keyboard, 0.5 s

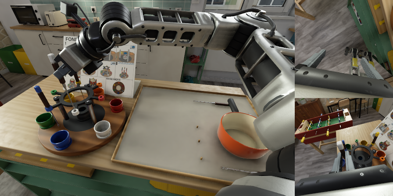R -229 169 336, -81 57 15, 19 0 98, 11. L -436 221 -34, 0 100 0, 82 0 57, 110. Base. Head -34 37. Camera 452, 0 61 80, 100 0 0

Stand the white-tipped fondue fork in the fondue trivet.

R> a1 f12 x11
